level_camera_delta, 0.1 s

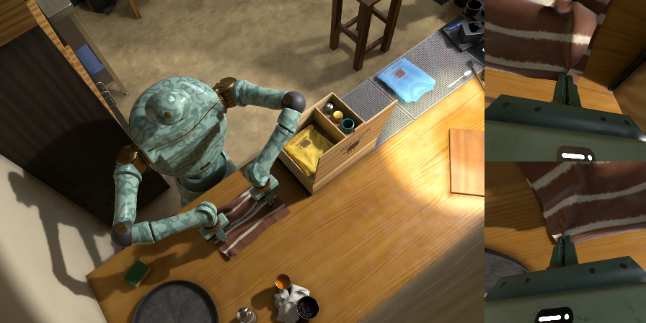R -314 1572 436, 13 98 -15, 80 -1 60, 3. L -118 1575 582, 15 97 -19, 81 -1 59, 2. Base. Camera 1650, -13 89 44, 99 15 0

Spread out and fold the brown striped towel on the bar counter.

R507509492500500500502 L505509495499500499498 B500500500
